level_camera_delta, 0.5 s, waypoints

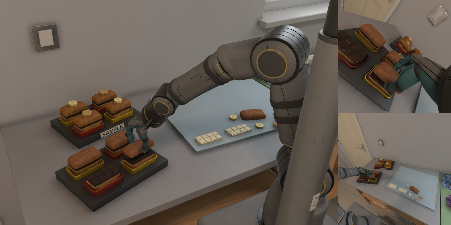R -85 604 836, 0 100 0, -71 0 70, 36, tips 12 13 104, 17 62 106, 3 62 105. Base. Camera 693, 0 51 86, 100 -1 0

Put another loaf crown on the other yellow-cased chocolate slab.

R499508500500501500485t500505499i500496499m500498499 B500500500
